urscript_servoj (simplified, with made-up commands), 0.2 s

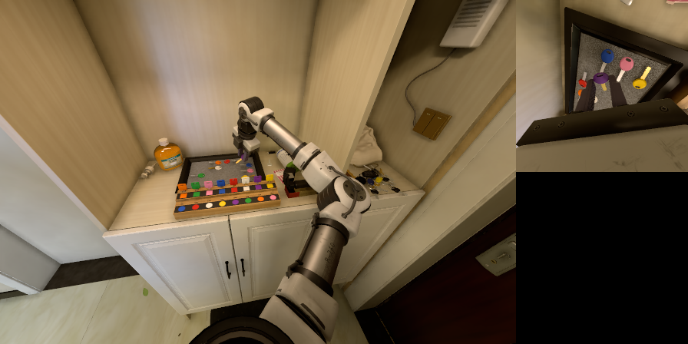R joints 53 93 -71 86 -93 90 95, 856 -84 73, 32 12 -94, -83 -44 -34, 25. Torso joints 687. Base. Head -12 38. Camera 254 -18 457, 77 -17 -61, -21 -98 0
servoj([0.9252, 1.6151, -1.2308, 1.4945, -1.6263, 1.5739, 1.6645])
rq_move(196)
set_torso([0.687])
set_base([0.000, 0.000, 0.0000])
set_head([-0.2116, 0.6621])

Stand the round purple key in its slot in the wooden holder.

servoj([0.9907, 1.6328, -1.2385, 1.6737, -1.6993, 1.5372, 1.6528])
rq_move(255)
set_head([-0.2128, 0.6619])
